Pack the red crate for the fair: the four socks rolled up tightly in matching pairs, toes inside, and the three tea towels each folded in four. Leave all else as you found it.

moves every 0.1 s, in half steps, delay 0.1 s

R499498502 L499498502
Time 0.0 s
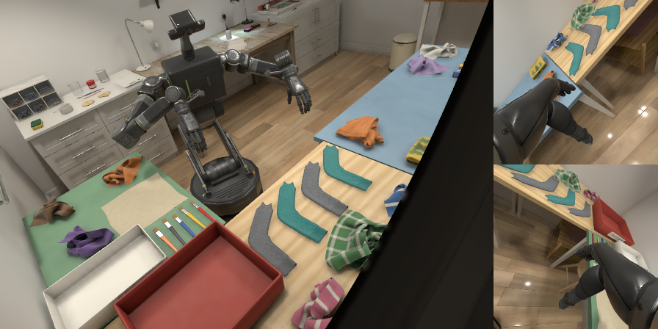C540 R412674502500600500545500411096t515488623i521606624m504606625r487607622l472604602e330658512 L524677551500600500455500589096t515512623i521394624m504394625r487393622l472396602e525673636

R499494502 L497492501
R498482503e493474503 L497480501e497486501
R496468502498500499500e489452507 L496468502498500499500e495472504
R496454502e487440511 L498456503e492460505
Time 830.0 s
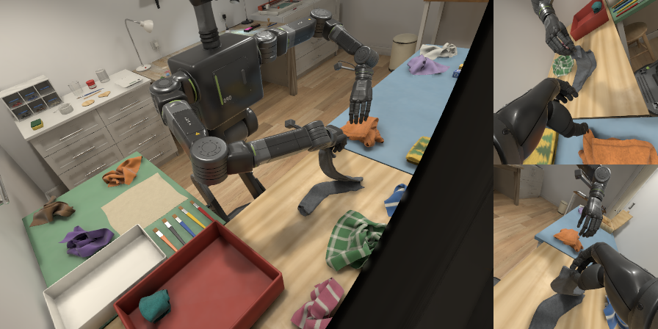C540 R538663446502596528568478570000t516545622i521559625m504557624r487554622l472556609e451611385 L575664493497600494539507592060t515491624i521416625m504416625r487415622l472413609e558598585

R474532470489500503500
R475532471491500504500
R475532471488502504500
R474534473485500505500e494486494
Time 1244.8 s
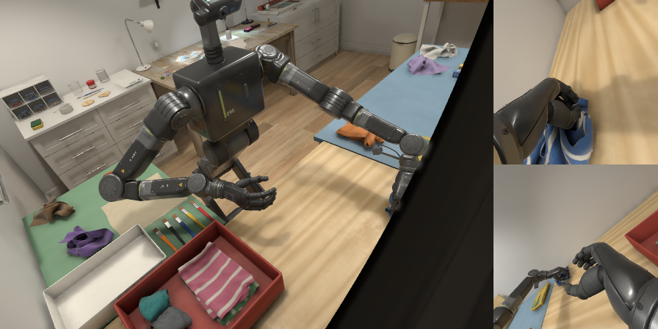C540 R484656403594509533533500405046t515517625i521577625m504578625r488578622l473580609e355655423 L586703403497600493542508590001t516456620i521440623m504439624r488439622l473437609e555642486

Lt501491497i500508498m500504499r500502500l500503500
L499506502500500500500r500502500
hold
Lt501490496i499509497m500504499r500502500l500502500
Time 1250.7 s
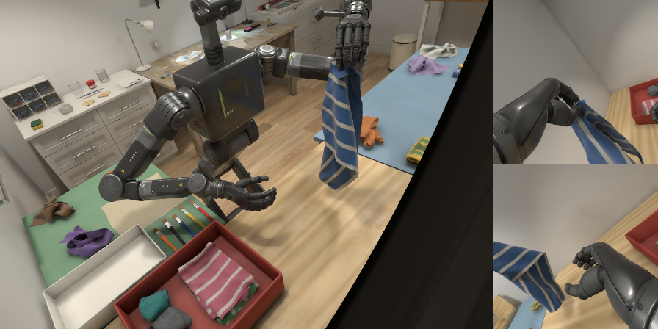C540 R484656402594509533533500405046t515517625i521577625m504578625r488578622l473580609e355655423 L541577423478577440527564572000t516455621i521441625m504442625r488447622l473445609e573622506

L485440514491498504500
L485446514492498502500
L488456512492498502500
L492464509
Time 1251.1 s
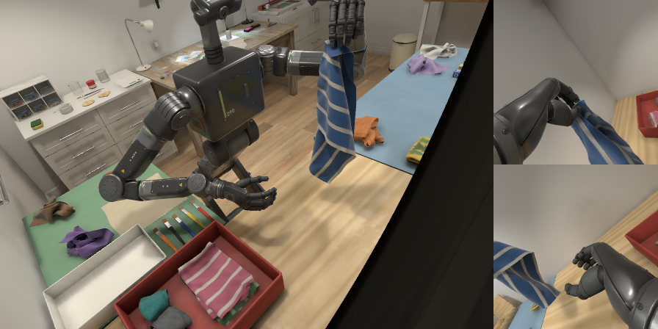C540 R484656402594509533533500405046t515517625i521577625m504578625r488578622l473580609e355655423 L538565426477573435524569568000t516454621i521441625m504442625r488447622l473445609e573615505

L497478505
L498490503499500502500
hold
L502500501
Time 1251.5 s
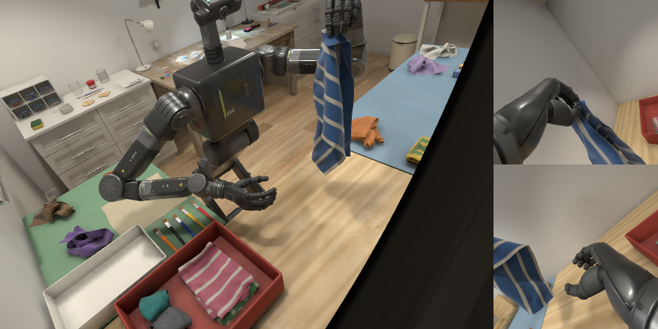C540 R484656403594509533533500405046t515517625i521577625m504578625r488578622l473580609e355655423 L536559427477571433523571567000t516454621i521441625m504442625r488447622l473445609e573612504

hold
hold
hold
hold
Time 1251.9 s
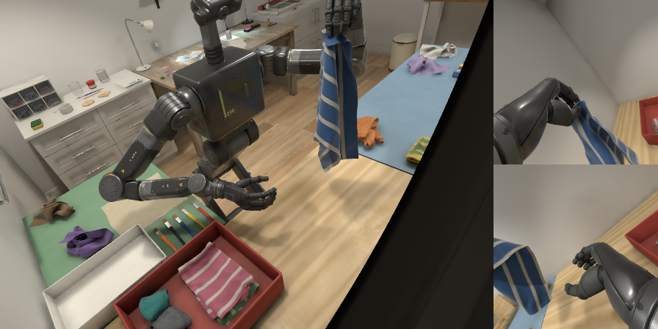C540 R484656403594509533533500405046t515517625i521577625m504578625r488578622l473580609e355655423 L536560427476570433523571567000t516454621i521441625m504442625r488447622l473445609e573612504

hold
hold
hold
hold
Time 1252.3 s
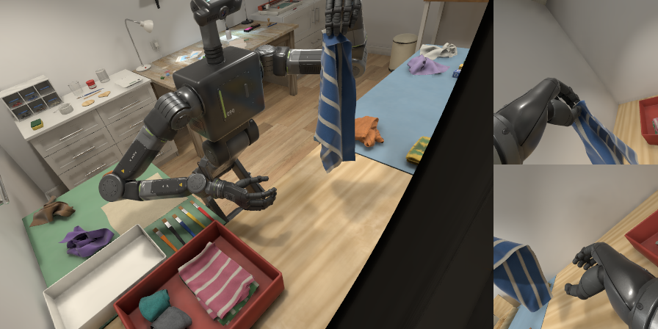C540 R484656403594509533533500405046t515517625i521577625m504578625r488578622l473580609e355655423 L536560427476571433523571567000t516454621i521441625m504442625r488447622l473445609e573612504

hold
hold
hold
hold
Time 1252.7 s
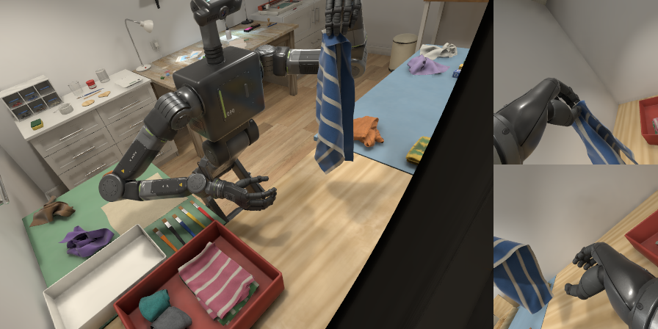C540 R484656403594509533533500405046t515517625i521577625m504578625r488578622l473580609e355655423 L536560427476571433523571567000t516454621i521441625m504442625r488447622l473445609e573612504

hold
hold
hold
hold
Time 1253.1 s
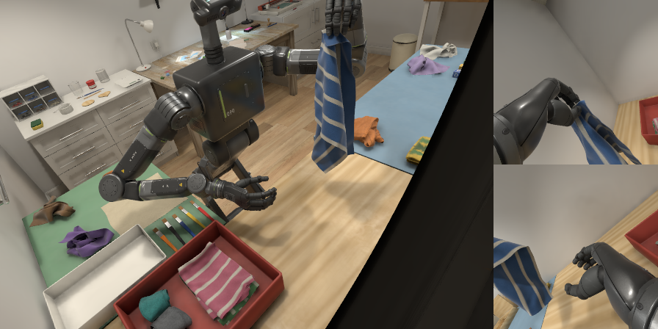C540 R484656403594509533533500405046t515517625i521577625m504578625r488578622l473580609e355655423 L536560427476571433523571567000t516454621i521441625m504442625r488447622l473445609e573612504

hold
hold
hold
hold
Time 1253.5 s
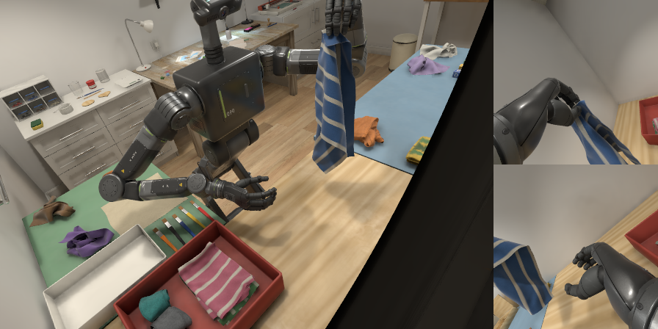C540 R484656403594509533533500405046t515517625i521577625m504578625r488578622l473580609e355655423 L536560427476571433523571567000t516454621i521441625m504442625r488447622l473445609e573612504

hold
hold
hold
hold
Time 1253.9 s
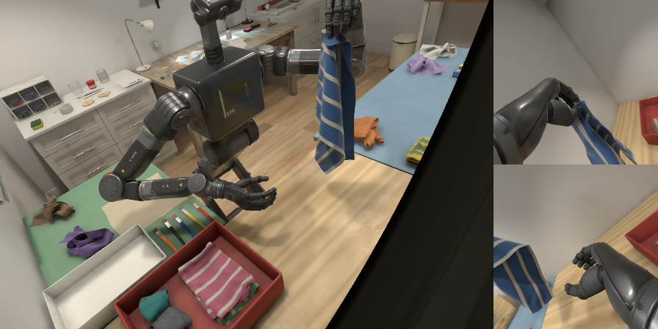C540 R484656403594509533533500405046t515517625i521577625m504578625r488578622l473580609e355655423 L536560427476571433523571567000t516454621i521441625m504442625r488447622l473445609e573612504

hold
hold
hold
hold
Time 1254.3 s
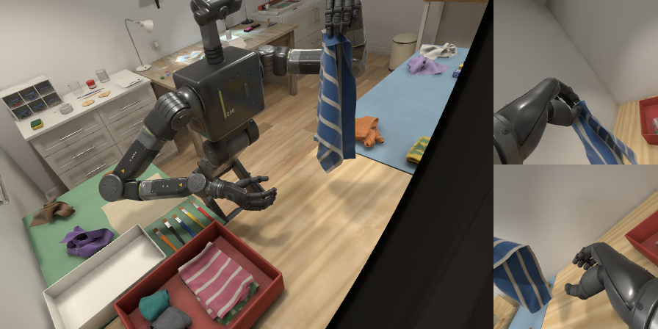C540 R484656403594509533533500405046t515517625i521577625m504578625r488578622l473580609e355655423 L536560427476571433523571567000t516454621i521441625m504442625r488447622l473445609e573612504

hold
hold
hold
hold
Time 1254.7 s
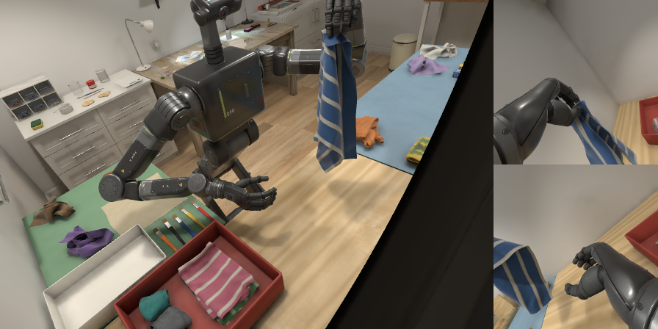C540 R484656403594509533533500405046t515517625i521577625m504578625r488578622l473580609e355655423 L536560427476571433523571567000t516454621i521441625m504442625r488447622l473445609e573612504

hold
hold
hold
hold
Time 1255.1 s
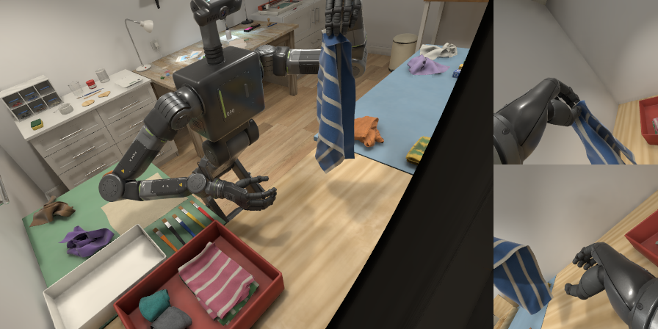C540 R484656403594509533533500405046t515517625i521577625m504578625r488578622l473580609e355655423 L536560427476571433523571567000t516454621i521441625m504442625r488447622l473445609e573612504

hold
hold
hold
hold
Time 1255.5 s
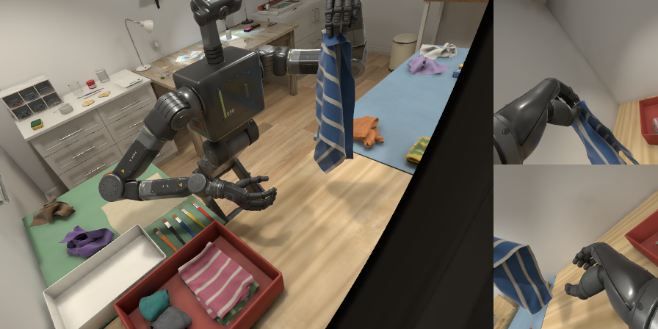C540 R484656403594509533533500405046t515517625i521577625m504578625r488578622l473580609e355655423 L536560427476571433523571567000t516454621i521441625m504442625r488447622l473445609e573612504

hold
hold
hold
hold
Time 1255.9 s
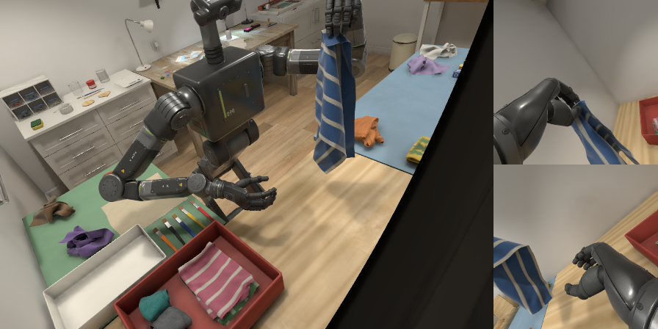C540 R484656403594509533533500405046t515517625i521577625m504578625r488578622l473580609e355655423 L536560427476571433523571567000t516454621i521441625m504442625r488447622l473445609e573612504

hold
hold
hold
hold
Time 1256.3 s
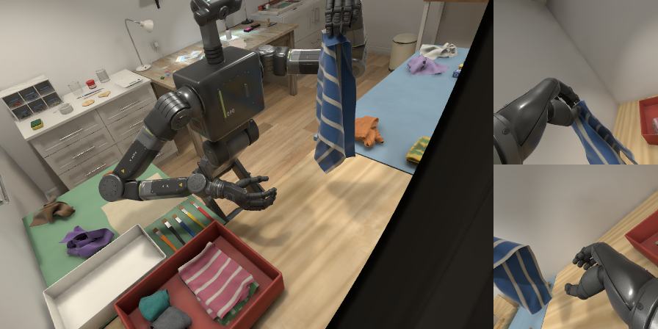C540 R484656403594509533533500405046t515517625i521577625m504578625r488578622l473580609e355655423 L536560427476571433523571567000t516454621i521441625m504442625r488447622l473445609e573612504

hold
hold
hold
hold
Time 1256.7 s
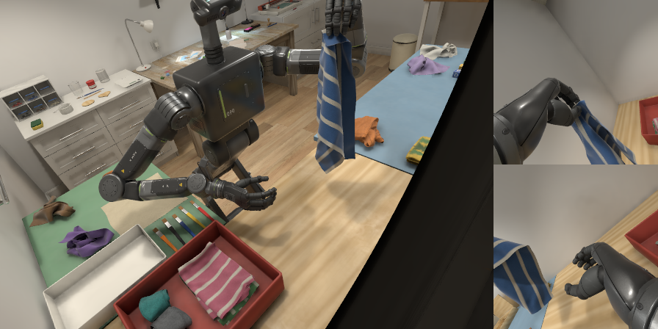C540 R484656403594509533533500405046t515517625i521577625m504578625r488578622l473580609e355655423 L536560427476571433523571567000t516454621i521441625m504442625r488447622l473445609e573612504

hold
R506500501501498498500 L502498501500504500500
R511502502501494498500 L502496501500508500500
R517504503501492498500 L502496501500512500500
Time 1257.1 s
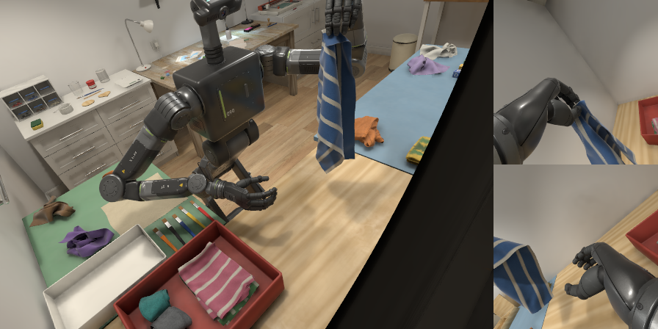C540 R485656403594508534534500406046t515517625i521577625m504578625r488578622l473580609e355655423 L536559427475571434524571566000t516454621i521441625m504442625r488447622l473445609e573612504

R521506503502490497500 L503494499498516499500
R525506506504488498500 L503494499500518500500
R526508504504488498500 L503494499501520498500
R526508504502488497500 L502494501501520498500
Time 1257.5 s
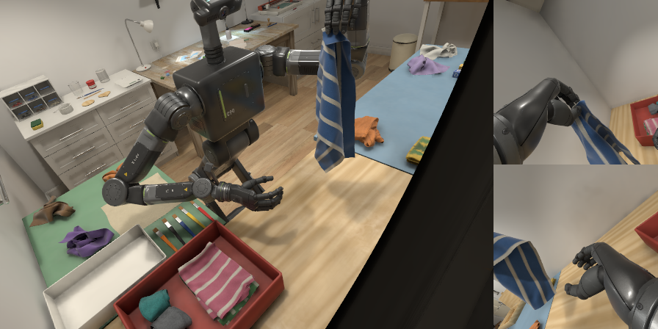C540 R490658404591505541541501409046t515517625i521577625m504578625r488578622l473580609e359657419 L536559427468571437532571563000t516454621i521441625m504442625r488447622l473445609e572612501

R526508504502488497500 L500494500500520500500
R526506504502488497500 L502494501500520500500
R526506504502488497500 L502494501500520500500
R526506507503486495500 L500494500500520500500
